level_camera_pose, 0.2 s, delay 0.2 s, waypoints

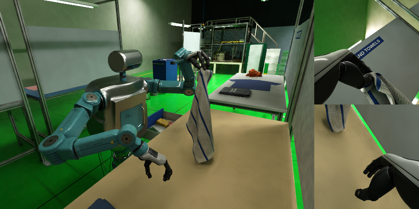R -14 512 553, 0 100 0, 99 0 -11, 47, tips 15 16 124, 21 78 125, 4 78 125. L 230 124 846, 36 67 -65, -32 74 59, 0, tips 15 -39 124, 22 -53 127, 5 -54 124. Base. Camera 1435, -1 34 94, 100 3 0
R496628388500600500599500489047t500500500i500500500m500500500 L557531462536567435468574559000t500500500i500500500m500500500 B500500500

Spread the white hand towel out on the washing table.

L558531462536567435468574559001t505463480i496529485m500510495 B499500500
